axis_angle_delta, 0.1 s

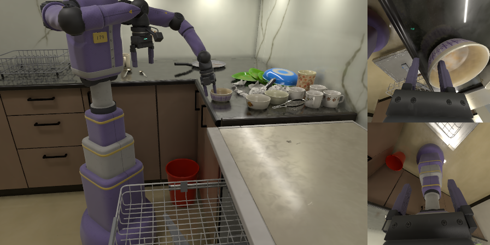R 327 -15 1098, 0 0 -100, 0 -100 0, 68. L 356 390 880, 20 8 -98, 90 37 22, 34. Camera 1065 -676 1301, -58 70 -41, 77 64 -1

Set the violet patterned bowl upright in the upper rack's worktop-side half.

right position: 0.0 0.0 0.0; rotation: 0.71 -0.70 0.08 0.1
left position: 0.0 0.0 0.0; gripper: 0.0
